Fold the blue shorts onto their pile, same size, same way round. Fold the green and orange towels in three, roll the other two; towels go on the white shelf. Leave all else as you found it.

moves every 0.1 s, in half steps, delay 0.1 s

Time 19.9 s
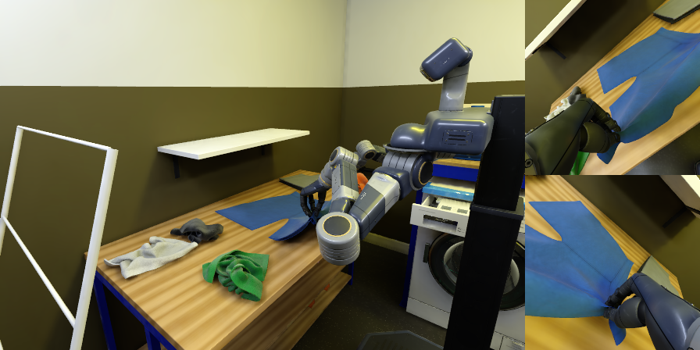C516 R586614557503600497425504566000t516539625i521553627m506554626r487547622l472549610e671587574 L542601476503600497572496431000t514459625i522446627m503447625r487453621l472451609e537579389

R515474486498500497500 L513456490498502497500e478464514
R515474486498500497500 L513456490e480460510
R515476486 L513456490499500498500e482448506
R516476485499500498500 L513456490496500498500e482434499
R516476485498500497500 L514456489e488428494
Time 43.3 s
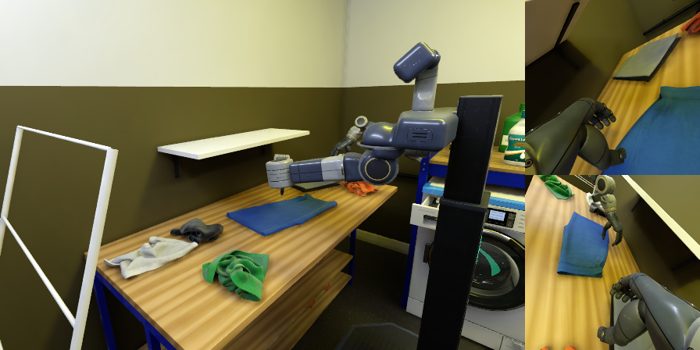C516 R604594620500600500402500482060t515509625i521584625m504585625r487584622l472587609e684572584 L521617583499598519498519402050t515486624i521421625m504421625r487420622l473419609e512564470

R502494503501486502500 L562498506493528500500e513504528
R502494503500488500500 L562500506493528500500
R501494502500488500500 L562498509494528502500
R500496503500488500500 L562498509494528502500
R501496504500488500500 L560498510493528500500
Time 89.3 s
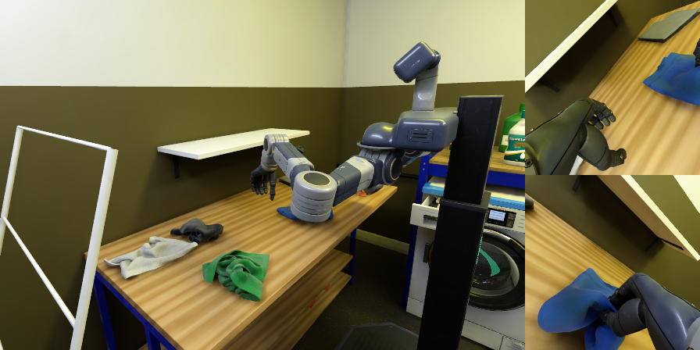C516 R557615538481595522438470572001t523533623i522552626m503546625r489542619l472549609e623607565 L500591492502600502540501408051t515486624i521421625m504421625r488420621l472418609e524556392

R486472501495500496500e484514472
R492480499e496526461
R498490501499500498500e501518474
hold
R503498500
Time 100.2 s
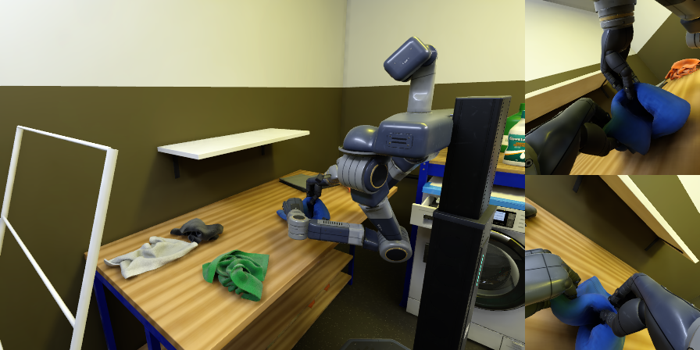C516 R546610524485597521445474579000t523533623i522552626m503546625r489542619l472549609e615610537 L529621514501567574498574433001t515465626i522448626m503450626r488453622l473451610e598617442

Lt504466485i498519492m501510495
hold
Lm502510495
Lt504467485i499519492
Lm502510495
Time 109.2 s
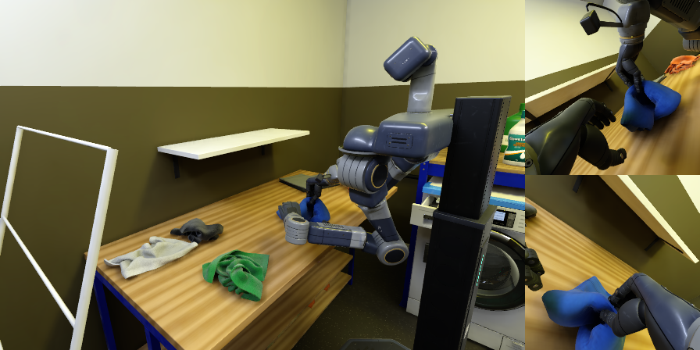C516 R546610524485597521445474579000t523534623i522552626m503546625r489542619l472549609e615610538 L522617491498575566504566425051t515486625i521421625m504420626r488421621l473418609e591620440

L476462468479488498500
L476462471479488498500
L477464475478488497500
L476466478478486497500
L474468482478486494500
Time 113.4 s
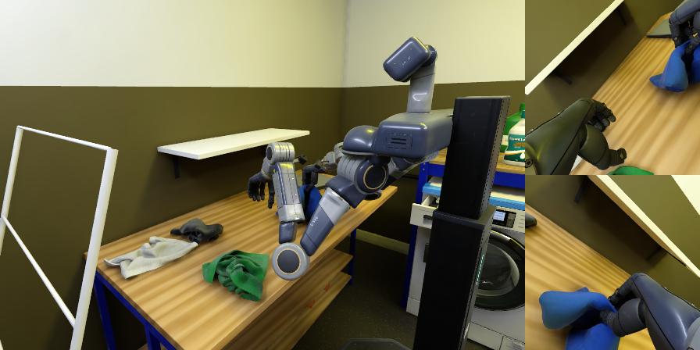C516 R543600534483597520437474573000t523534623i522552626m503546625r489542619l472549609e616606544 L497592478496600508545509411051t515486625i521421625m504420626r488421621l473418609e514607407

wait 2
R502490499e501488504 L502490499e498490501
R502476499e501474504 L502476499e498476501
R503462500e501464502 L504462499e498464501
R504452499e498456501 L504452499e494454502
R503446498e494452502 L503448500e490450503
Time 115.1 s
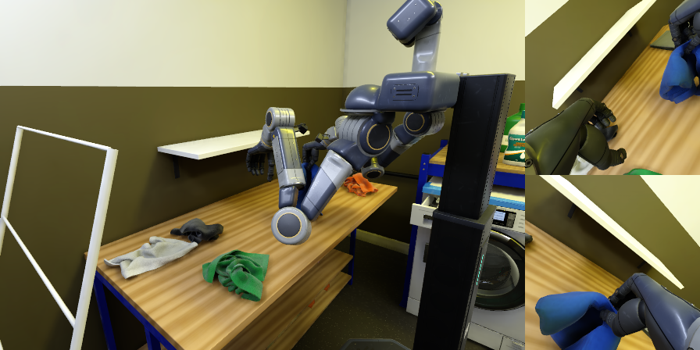C516 R543576534483597520437474573000t523534623i522552626m503546625r489542619l472549609e616581544 L498568478496600508545509411051t515486625i521421625m504420626r488421621l473418609e514582407

R503496500
hold
hold
R510488500499498498500
R517478503496498498500
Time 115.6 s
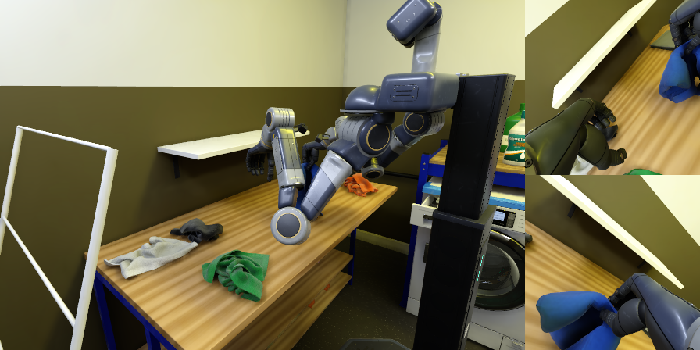C516 R544575534484597519436475573000t523534623i522552626m503546625r489542619l472549609e616581544 L497568478496600508545509411051t515486625i521421625m504420626r488421621l473418609e514582407

R521470505494498495500e491478519
R522462506492498493500e495430564
R529456509492498493500e510382597
R534456509491498492500e519384583
R533458508490498490500e516412553
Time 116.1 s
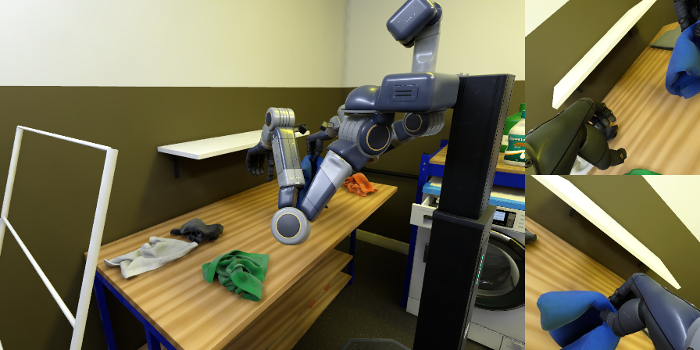C516 R550565536489599512434483573000t523533623i522552626m503546625r489542619l472549609e617560560 L497568478496600508545509411051t515486625i521421625m504420626r488421621l473418609e514582407

R529462506491498492500e519432536 L503498498
R522468503492498493500e515450524
R517476503e514466515
R510486503496500498500e509482508
R504494499
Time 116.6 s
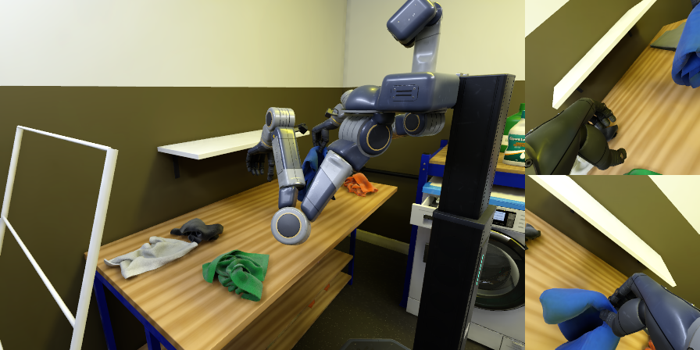C516 R555559537494600507432491573000t523533623i522552626m503546625r489542619l472549609e621548566 L497568478496600508545509411051t515486625i521421625m504420626r488421621l473418609e514582407

hold
hold
hold
hold
hold
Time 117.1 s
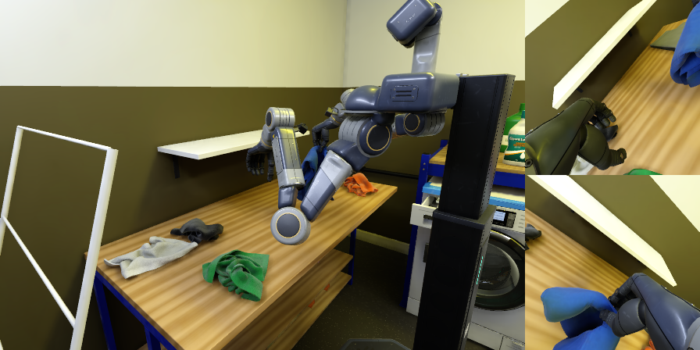C516 R555559537494600506432491573000t523534623i522552626m503546625r489542619l472549609e621548566 L497568478496600508545509411051t515486625i521421625m504420626r488421621l473418609e514582407

hold
hold
hold
hold
hold
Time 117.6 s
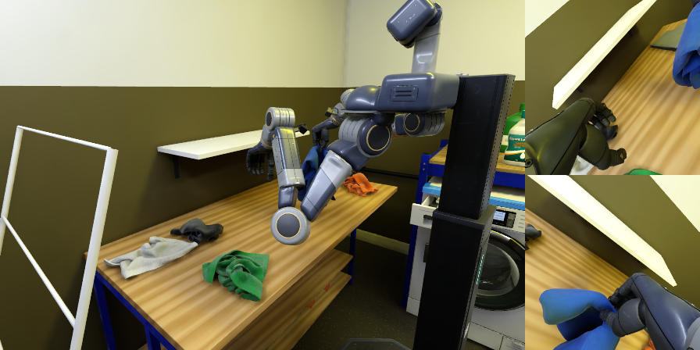C516 R555559537494600506432491573000t523534623i522552626m503546625r489542619l472549609e621548566 L497568478496600508545509411051t515486625i521421625m504420626r488421621l473418609e514582407

hold
hold
hold
hold
hold
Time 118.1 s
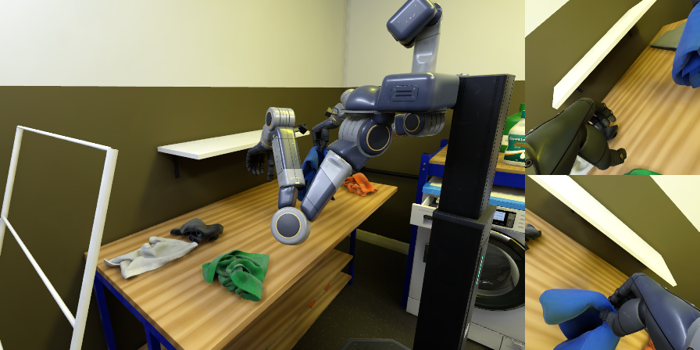C516 R555559537494600506432491573000t523533623i522552626m503546625r489542619l472549609e621548566 L497568478496600508545509411051t515486625i521421625m504420626r488421621l473418609e514582407

hold
hold
hold
R507504500499494498500e515500504
R512512499498488497500e530500507
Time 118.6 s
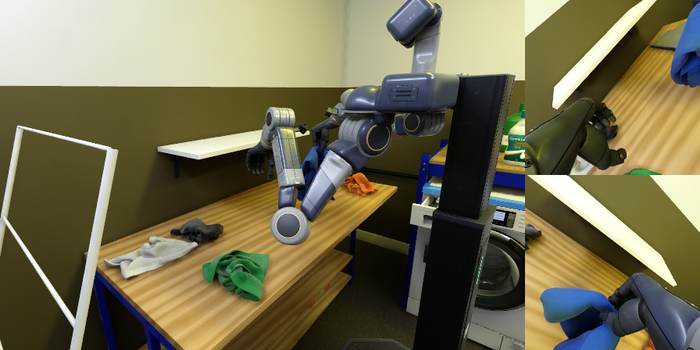C516 R556559537494600506431492572000t524534623i522552626m503546625r489542619l472549609e622548567 L497568478496600508545509411051t515486625i521421625m504420626r488421621l473418609e514582407

R517520500495484494500e547498513
R518526501492480493500m502489493e558496512
R512530503494480495500e556496508
R504532505494484495500e542506503
R493532508496488495500
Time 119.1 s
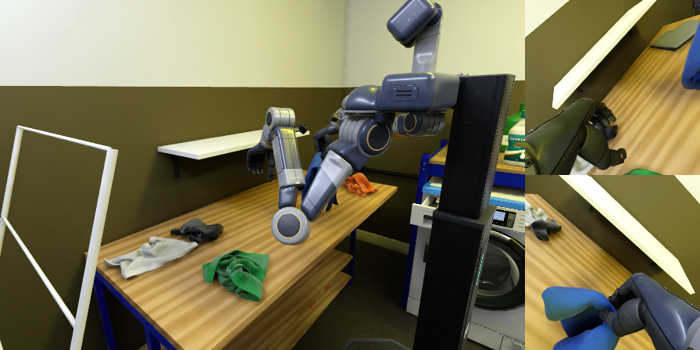C516 R559567538500600500420500559000t524534623i522552626m504546625r489542619l472549609e635548569 L498568478496600508545509411051t515486625i521421625m504420626r488421621l473418609e514582407

R485530514498492497500
R479530518498494497500
R472528523
R469528525499496498500
R469528528499494498500
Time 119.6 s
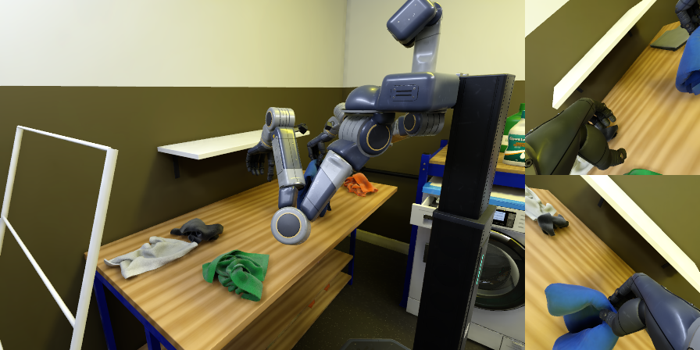C516 R552576543503600498416503554000t524534623i522552626m504545625r489542619l472549609e636552567 L497568478496600508545509411051t515486625i521421625m504420626r488421621l473418609e514582407

R470528527499496498500
R471528524499496498500e490520493
R472528523499496498500
R477530522499500498500
R477530522499500498500
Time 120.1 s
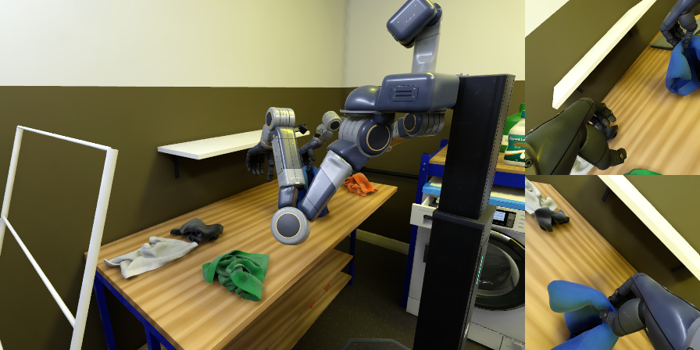C516 R544585551505600497415506552000t524534623i522552626m504545625r489542619l472549609e634557565 L497568478496600508545509411051t515486625i521421625m504420626r488421621l473418609e514582407

R475530521499500498500
R477530519498500497500
R477532519
R477532519499500498500
R478532521499500498500
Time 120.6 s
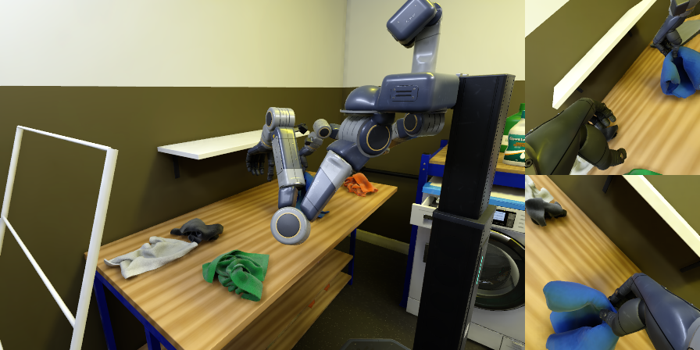C516 R537594557508600495415509551000t524534623i522552626m504545625r489542619l472549609e630559564 L497568478496600508545509411051t515486625i521421625m504420626r488421621l473418609e514582407

R478530521499500498500e483498497
R477530522498502497500
R475530521
R477532519499500498500
R477532519499500498500
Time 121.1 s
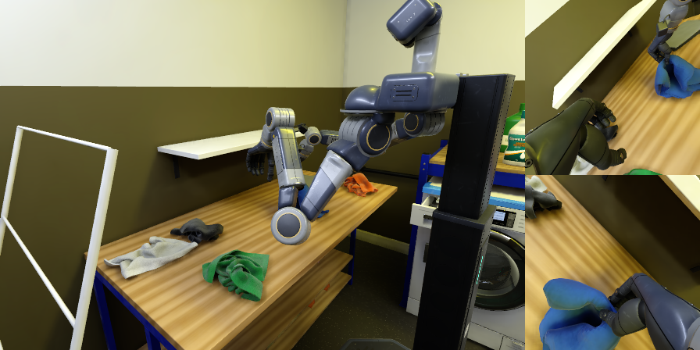C516 R530604563511599493415513551000t524534623i522552626m504545625r489542619l472549609e625560563 L497568478496600508545509411051t515486625i521421625m504420626r488421621l473418609e514582407

R477530522498500497500
R477530522498502497500
R475528523498504497500
R474530522498504497500
R474528522499504496500
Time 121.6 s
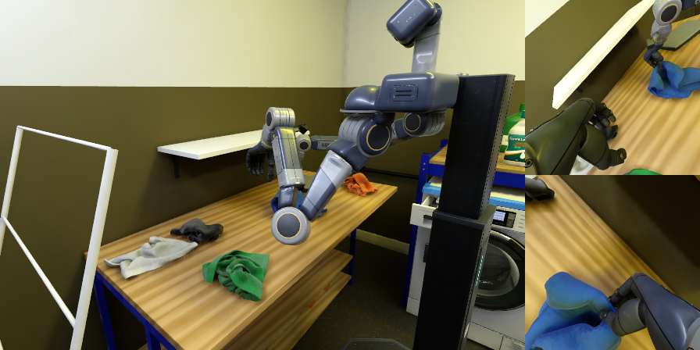C516 R522613569514598490417517552000t524534623i522552626m504545625r489542619l472549609e616560560 L497568478496600508545509411051t515486625i521421625m504420626r488421621l473418609e514582407

R477528522498504494500
R477528522496504495500
R477530522498504497500
R477530522498504497500
R475532521498506497500
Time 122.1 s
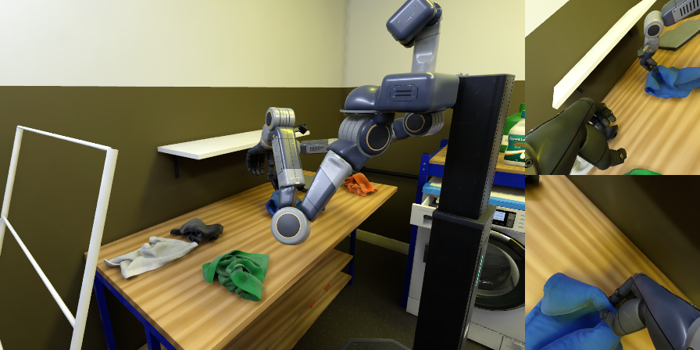C516 R515621575519597487420523555000t524534623i522552626m504545625r489542619l472549609e605559555 L497568478496600508545509411051t515486625i521421625m504420626r488421621l473418609e514582407

R477532519498506497500
R479530518499506498500
R483528517500506500500
R488522514500506500500
R493516510
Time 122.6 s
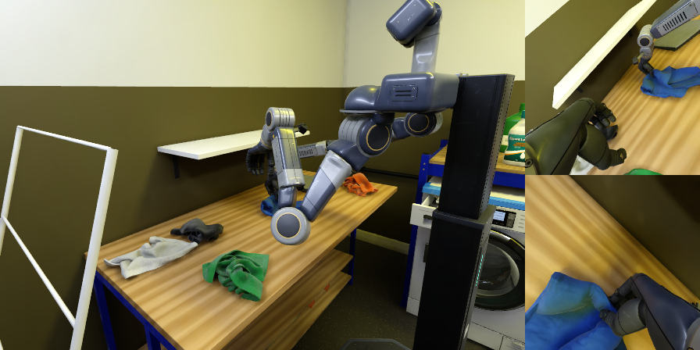C516 R509630580520597484423526559000t524534623i522552626m504545625r489542619l472549609e591556546 L497568478496600508545509411051t515486625i521421625m504420626r488421621l473418609e514582407

hold
R503500500
hold
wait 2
R504498499500502500500
Rt497536482i497476488m501493495r499503501l499503501
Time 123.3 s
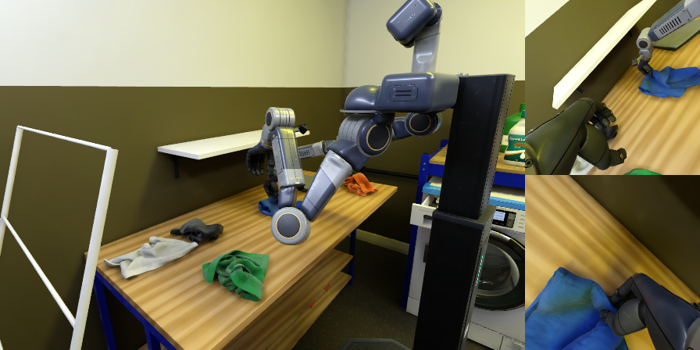C516 R509631581520597484424526559000t524534623i522552626m504545625r489542619l472549609e589556544 L497568478496600508545509411051t515486625i521421625m504420626r488421621l473418609e514582407

R503498498t494514495i499499499m499511501r498516504l497513503
Rt491486501i500524501m499532502r497533504l499530501
Rt491474501i500529499m500531501r499537502l501531499
R504498499t493470501i500525497m502526498r501524499
Rt496477499i500514497m502513499r502512498l502510498
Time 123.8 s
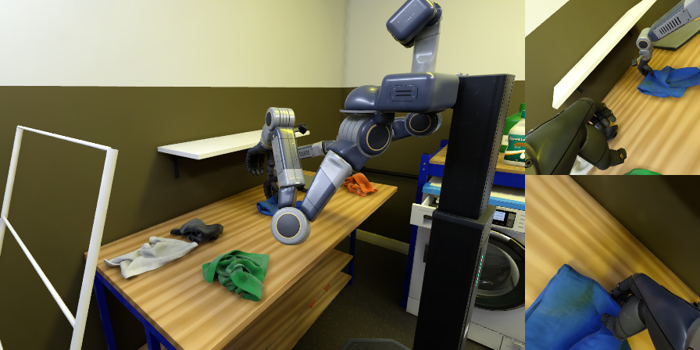C516 R508631581520597484424526560044t516518624i521577627m503576626r486578623l471581611e589556544 L497568478496600508545509411051t515486625i521421625m504420626r488421621l473418609e514582407

Rt497486499i500504500m501505500
Rt498492499
Rt499497500
Rt500501500i500499500
Rt500503501
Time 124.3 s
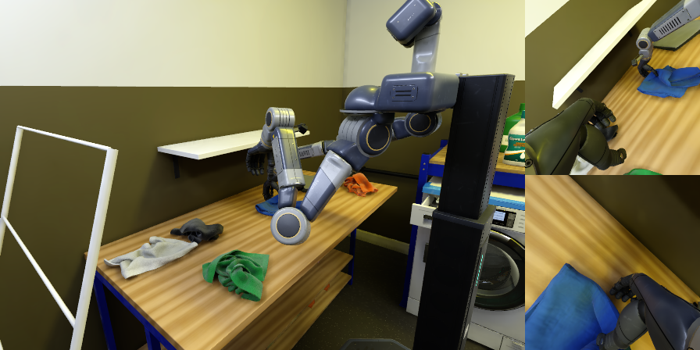C516 R508631581520597484424526560068t513501623i521584626m504584625r488585622l472587609e589556544 L497568478496600508545509411051t515486625i521421625m504420626r488421621l473418609e514582407

Rt501504501
Rt501504501
Rt501504500
Rt500504500
R506496498t500503500
Rt500503500
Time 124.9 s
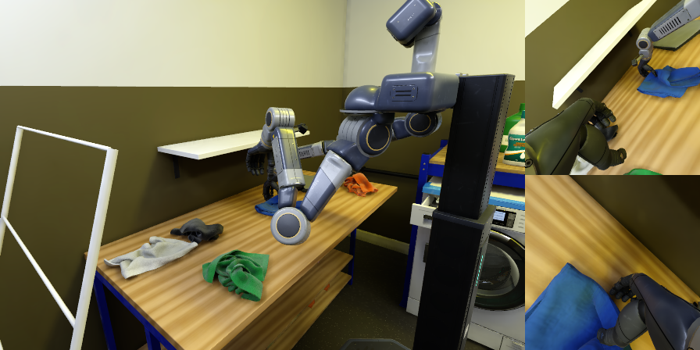C516 R508631581520597484424526560061t515508624i521584626m504584625r488585622l472587609e589556544 L497568478496600508545509411051t515486625i521421625m504420626r488421621l473418609e514582407

hold
hold
hold
R506484498502500503500
R506470498506500508500
R508458497508500511500t500499500e547502540
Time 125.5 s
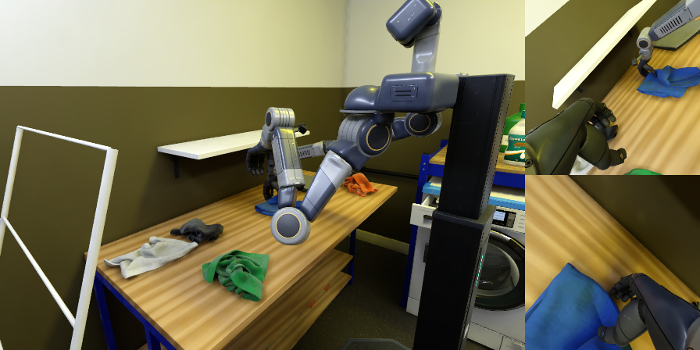C516 R509629581519597485424524560059t515510624i521584626m504584625r488585622l472587609e594557548 L497568478496600508545509411051t515486625i521421625m504420626r488421621l473418609e514582407

R511450494510500513500e551496542
R512448493511498514500
R511450492510498513500
R517456490507496510500
R526460491504492505500
